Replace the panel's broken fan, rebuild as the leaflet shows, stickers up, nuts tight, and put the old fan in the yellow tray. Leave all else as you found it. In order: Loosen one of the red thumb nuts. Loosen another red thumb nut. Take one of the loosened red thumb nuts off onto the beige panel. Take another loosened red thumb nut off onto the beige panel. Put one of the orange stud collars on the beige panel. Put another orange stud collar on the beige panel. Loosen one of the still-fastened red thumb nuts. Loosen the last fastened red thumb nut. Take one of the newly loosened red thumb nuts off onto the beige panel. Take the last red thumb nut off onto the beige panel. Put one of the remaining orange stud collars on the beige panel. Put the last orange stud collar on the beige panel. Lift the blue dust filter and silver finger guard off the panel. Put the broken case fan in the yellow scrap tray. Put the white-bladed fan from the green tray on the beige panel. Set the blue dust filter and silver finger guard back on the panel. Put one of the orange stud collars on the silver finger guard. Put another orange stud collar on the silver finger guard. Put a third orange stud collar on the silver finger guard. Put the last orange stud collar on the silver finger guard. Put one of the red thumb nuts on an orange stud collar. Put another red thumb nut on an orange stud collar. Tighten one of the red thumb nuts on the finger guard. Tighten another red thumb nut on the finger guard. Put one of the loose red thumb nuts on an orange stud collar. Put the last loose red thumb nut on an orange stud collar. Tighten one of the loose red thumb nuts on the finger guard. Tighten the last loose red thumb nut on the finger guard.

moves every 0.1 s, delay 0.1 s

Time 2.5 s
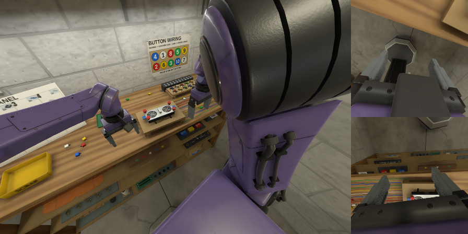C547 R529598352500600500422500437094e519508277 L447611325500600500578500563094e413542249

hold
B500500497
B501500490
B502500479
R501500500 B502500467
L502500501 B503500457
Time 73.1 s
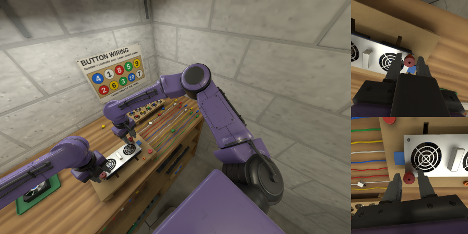C547 R441636339500600500437500422037e518549336 L424637294500600500437500422036e382571222

R501500500500521500500
hold
R500500500500501500464 L501500500500500500464
hold
hold
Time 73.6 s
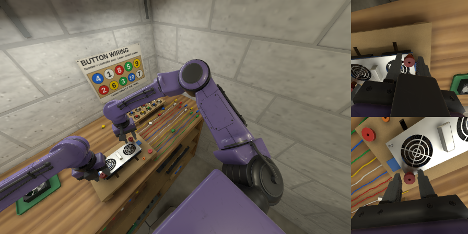C547 R441636339500600500413500452028e517546334 L423637294500600500413500451024e382574222

hold
R500500499500496500500 L500500500500496500500
R500500499500477500500 L500500500500477500500
R500500499500455500500e507514510 L500500500500456500500e501489500
R500500499500440500500 L500500500500441500500
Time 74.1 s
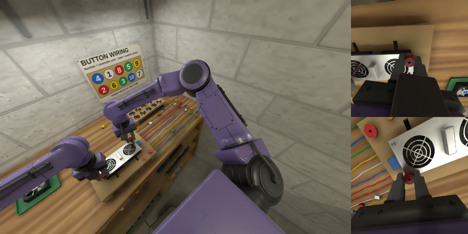C547 R441636339500600500427500432024e518547335 L423637294500600500427500432024e382572222

R500500499500435500500 L501500500500436500500e502485502
R500500499500433500500 L501500500500434500500
R499500499500433500500e507521510 L501500500500434500500e503484502
R499500499500433500500 L501500500500434500500
R499499499500434500500e505522508 L501500501500435500500e503484502
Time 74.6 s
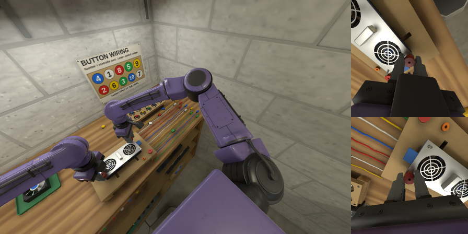C547 R441636339500600500509500400024e521554339 L423637294500600500509500400024e383566222

R499499499500434500500 L501500501500434500500
R499499499500434500500e504520506 L501500501500434500500e505482503
R499499499500433500500 L501500501500434500500
R499499499500433500500e503519504 L501500501500434500500e506482503
R499499499499433500500 L500500501500434500500
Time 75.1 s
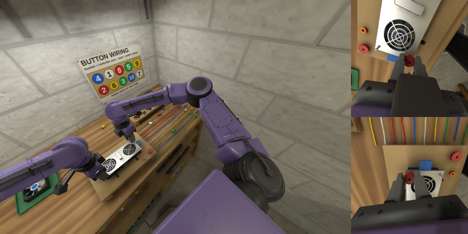C547 R441636339500600501594500465024e523564343 L423637294500600500594500466024e385556223

R499499499499434500500e502518503 L500500501500434500500e509481505
R499499499500434500500 L500500501500435501500
R499499499500433500500e502518502 L500500501500434500500e511480505
R499499499500433500500 L500500501500434500500
R499499499500433499500e501518501 L500500501500434500500e513479506
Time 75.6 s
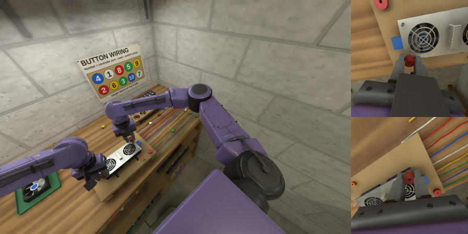C547 R441636339500600500584500554024e524570344 L424637294500600500584500554024e389548225

R499499499500434499500 L500500501500435500500
R499499499500434500500e500517500 L500500501500435500500e517478507
R499499499500433500500 L500500501500434500500e519478508
R499499499500437500500 L500500501500438500500
R499499499500456500500 L499500501500457500500
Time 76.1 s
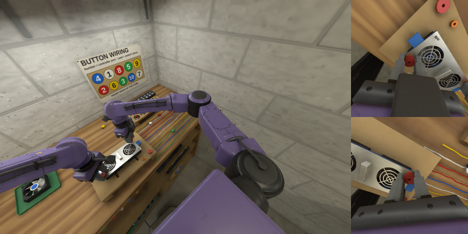C547 R441636339500600500489500599024e525579344 L424637294501600500488500599024e397536228

R499499499500478500500 L499500500500479501500
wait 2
L499500500500500500500
hold
R499499499500500500512 L499500500500500500512
hold
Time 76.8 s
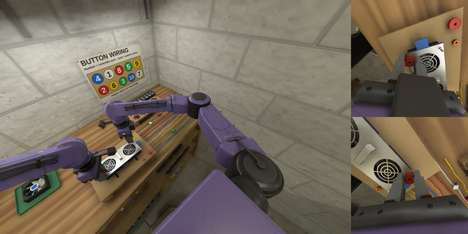C547 R441636339500600500470500595024e525580344 L423637294500600500470500595024e400534228

hold
hold
R501500501500503500500 L501500500500504500500e497504500
R501500501500522500500e501498500 L501500500500523500500e490511497
R501500500500544500500 L501500500500545500500
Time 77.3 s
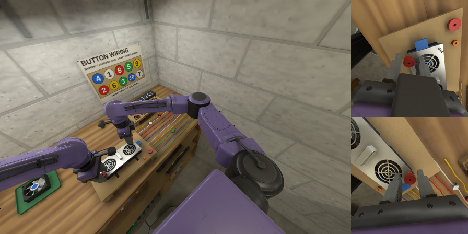C547 R441636339500600500473500596036e525580344 L423637294500600500473500596036e399535228

R500500500500560500500e500488500 L500500500500560500500e481523494
R499500500500565500500 L499500500500565500500
R500500500500566500500e499485500 L499500500500565500500e482525494
R500500500500566500500 L500500500500565500500
R500499500500566500500e499485499 L500500500500565501500e486524495
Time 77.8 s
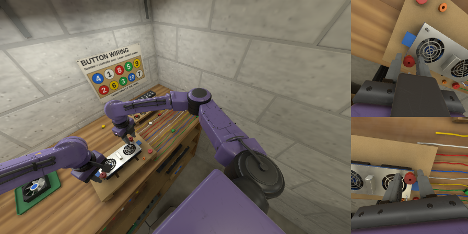C547 R441636339500600500552500586036e525575344 L424637294500600500552500586036e392543226

R500499500500565500500 L500500500500566501500
R500500500500565500500e498485498 L500500500500566500500e488524495
R500500499500565500500 L500500500500566500500
R500500499500566500500e497484497 L500500500500565500500e491522497
R500499500500566500500 L500500500500565500500
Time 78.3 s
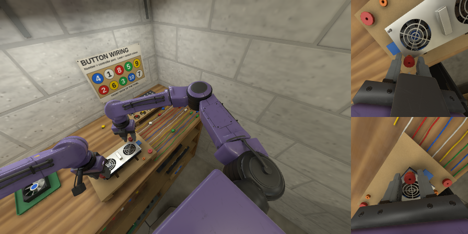C547 R441636339500600500600500490036e524565343 L424636294500600500599500490036e386555224

R501500500500566500500e496483496 L500500500500565500500e493521497
R501500500500566500500 L500500500500566500500
R500500500500566500500e495483494 L500500500500566500500e494520497
R500499500500565500500 L500500500500566500500
R500499500499565500500e495483493 L500501499500565500500e496519498
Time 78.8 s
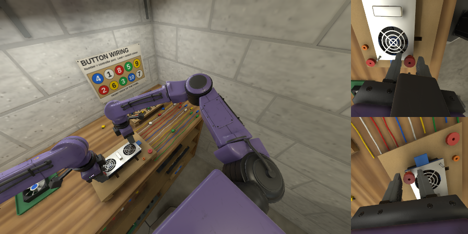C547 R441636339500600500552501415036e522559341 L424637294500600500552500415036e384562223

R500499500500565500500 L500500500500565500500
R500500500500566500500e494483491 L500500500500565500500e496519499
R500500500500566500500 L500500500501566500500
R501500500500566500500e493483490 L500501499501566500500e498519498
R500499500500562500500 L500500500500562500500
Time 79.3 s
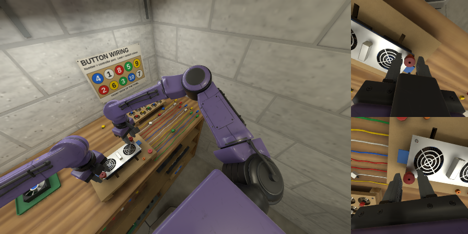C547 R441636339500600500454500411036e519551337 L423636294500600500455500411036e382570222

R500499500500543500500 L500500500500543500500
hold
hold
R501500500500500500464 L501500500500501500464
R501500500500500500500
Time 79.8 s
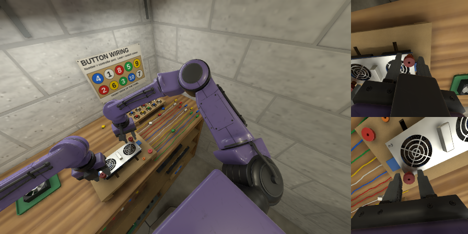C547 R441636339500600500413500451033e517546334 L423637294500600500413500451036e382574221

hold
R500500499
R500500499500496500500 L500500500500496500500e500502500
R500500499500477500500 L500500500500477500500e500498500
R500500499499455500500 L500500500500455500500
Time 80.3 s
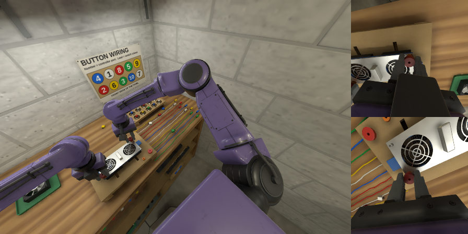C547 R441636339500600500414500449023e517545334 L423636294500600500414500449023e382574221

R500500499499440500500e509519513 L501500500500440500500e501485502
R500500499499435500500 L501500500500435500500
R500500499499434500500e508522512 L501500500500435500500e503484502
R500500499500433500500 L501500500500434500500
R500500499499433500500e507522509 L501500500500434500500e503484503
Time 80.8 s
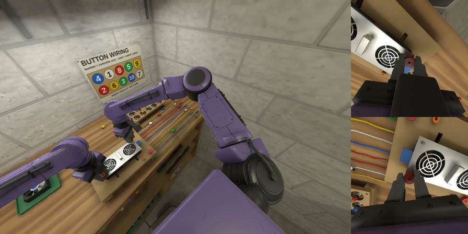C547 R441636339500600500488500401023e520553339 L423637294500600500489500401023e382568222

R500500499499433500500 L501500500500434500500
R500500499499434500500e505521507 L501500501500435500500e505483504
R500500499499434500500 L501500501500435500500
R500500499499434500500e504520505 L501500501500434500500e506482504
R500500499500433500500 L501500501500434500500
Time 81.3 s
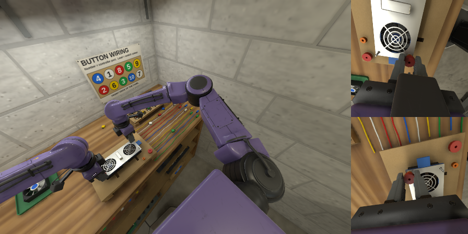C547 R441636339500600500579500438023e523561342 L423637294500600500579500439023e384560223

R500500499500433500500e503520504 L501500501500434500500e508481505
R500500499500433499500 L500500501500434500500
R500500499500433499500e501519502 L500500501500434500500e510480505
R500500499500433499500 L500500501500434500500e511480505
R500500499500434499500 L500500501500434500500
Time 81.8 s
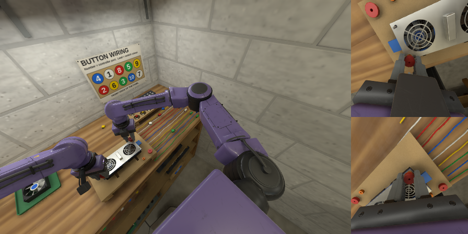C547 R441636339500600500589500545023e524571344 L424637294500600500589500545023e388549224

R500500499500434499500e501516501 L500500501500434500500e514478507
R500500499500433500500 L500500501500434500500
R500500499500433499500e500517500 L500500501500434500500e516478507
R499500499500433499500 L500500501500435500500
R499500499500437500500e499516499 L499500501500438500500e519480507
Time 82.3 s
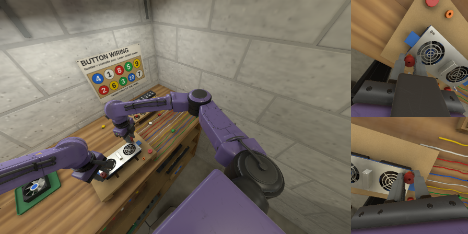C547 R441636339500600500519500598023e525577344 L424637294500600500518500598023e394540227

R499500499500456500500 L499500501500457500500
hold
R499500499500493500500 L499500500500494500500
hold
hold
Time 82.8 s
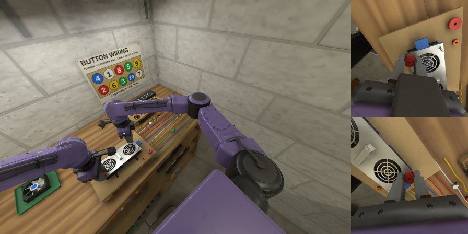C547 R441636339500600500470500595023e525580344 L423636294500600500469500595023e399534228

R500500499500500500513 L499500500500501500513
hold
hold
hold
R500499501500504500500 L501500500499504500500
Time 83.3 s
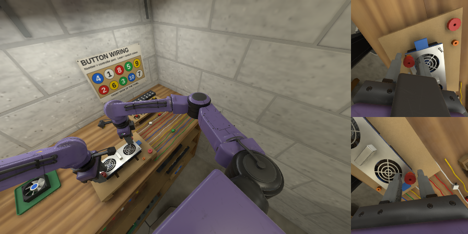C547 R441636339500600500470500595036e525580344 L423636294500600500470500595036e399534228

R500499501500523500500 L501500500499523500500e492509499
R500500500500544500500e498492500 L501500500500544500500
R500501500500559500500 L500500500500560500500e480522493
R499500499500564500500 L499500500500565500500
R500500500500566500500 L500500500500566500500e483524494
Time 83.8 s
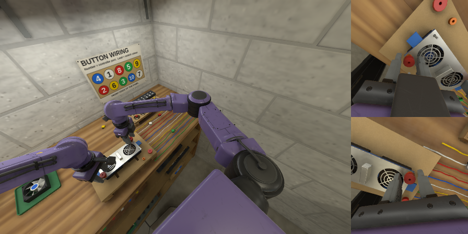C547 R441636339500600500533500594036e525577344 L424637294500600500533500594036e393541227

R500499500500566500500 L500500500500565500500
R501500500500566500500e499484499 L500500500500565500500e486523494
R500499500500566500500 L500500500500565500500
R500500500500565500500e499486498 L500500500500566500500e488523495
R500499500500565500500 L500500500500566500500
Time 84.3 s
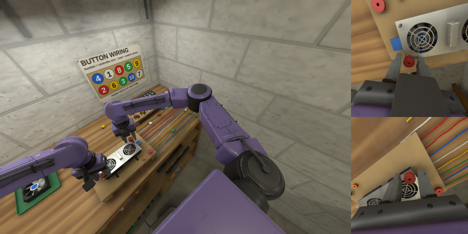C547 R441636339500600500595500530036e524570344 L424637294500600500595500531036e388549225

R500500499500565500500e498485497 L500500500500566500500e491522496
R500500500500566500500 L500500500500565500500
R500500500500566500500e497484496 L500500500500565500500e493521497
R500499500500566500500 L500500500500565500500
R501500500500566500500e496483495 L500500500500566500500e494521497
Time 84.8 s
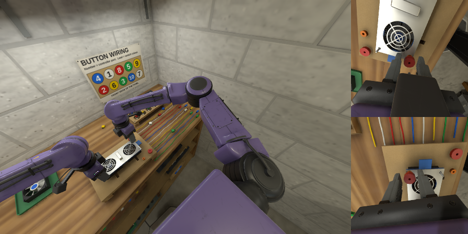C547 R441636339500600500576500435036e523563342 L424636294500600500576500435036e385559223

R501500500500566500500 L500500500500566500500
R501500500500565500500e495483493 L500500499500566500500e495520497
R500499500500565500500 L500500500500565500500
R500499500500565500500e493482491 L501501500500565500500e497519498
R500499500500566500500 L500500500501565500500
